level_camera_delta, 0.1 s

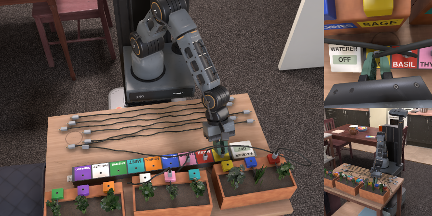R 203 1073 654, 15 84 -51, -96 -1 -29, 12. Base. Camera 1886, 0 79 61, 100 0 0

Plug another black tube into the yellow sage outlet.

R500501500500500500512 B500500500
